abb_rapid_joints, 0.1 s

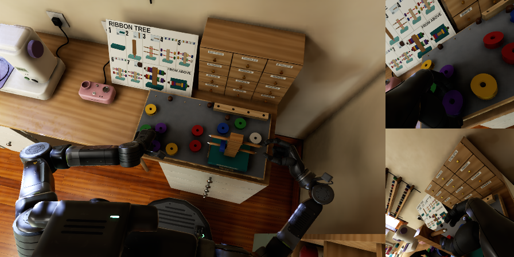R joints -1 27 34 97 107 -79 23, 395 -339 214, 7 100 -2, 99 -8 -7, 28, tips 15 25 125, 24 69 126, 7 68 125, -10 40 66, -21 39 59. L joints 47 40 -78 124 17 -84 84, 386 92 54, 0 -10 -100, -100 -4 0, 58, tips 15 -10 124, 24 -83 126, 7 -83 125, -10 -40 66, -21 -39 60. Torso joints 319. Base. Camera 77 -132 1059, 38 7 -92, 18 -98 0
T_ROB_R: MoveAbsJ [-1.0,26.6,34.1,96.8,107.0,-78.6,22.6], vmax, fine, tool0;
T_ROB_R: g_MoveTo 28.0;
T_ROB_R: Set_thumb [14.7,25.4,124.6];
T_ROB_R: Set_index [23.6,68.5,125.5];
T_ROB_R: Set_middle [6.6,68.4,125.5];
T_ROB_R: Set_ring [-9.6,40.4,65.7];
T_ROB_R: Set_little [-21.2,39.4,59.1];
T_ROB_L: MoveAbsJ [47.2,39.7,-77.7,124.2,17.0,-83.6,84.4], vmax, fine, tool0;
T_ROB_L: g_MoveTo 58.2;
T_ROB_L: Set_thumb [15.1,-10.1,124.4];
T_ROB_L: Set_index [24.0,-83.2,125.7];
T_ROB_L: Set_middle [6.7,-83.4,125.4];
T_ROB_L: Set_ring [-9.7,-40.1,66.2];
T_ROB_L: Set_little [-21.0,-38.8,59.8];
Set_torso [319.1];
Set_base [0.0,0.0,0.0];

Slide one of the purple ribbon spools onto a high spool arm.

T_ROB_R: Set_thumb [14.8,25.5,124.6];
T_ROB_R: Set_index [23.6,68.4,125.6];
T_ROB_R: Set_middle [6.6,68.6,125.5];
T_ROB_R: Set_ring [-9.7,40.3,65.7];
T_ROB_R: Set_little [-20.9,39.4,58.7];
T_ROB_L: MoveAbsJ [47.1,39.7,-77.7,124.1,16.8,-83.4,84.4], vmax, fine, tool0;
T_ROB_L: g_MoveTo 57.3;
T_ROB_L: Set_thumb [15.1,-11.7,124.4];
T_ROB_L: Set_index [24.0,-82.3,125.7];
T_ROB_L: Set_middle [6.7,-81.9,125.4];
T_ROB_L: Set_ring [-9.7,-40.1,65.9];
T_ROB_L: Set_little [-20.8,-38.7,59.8];
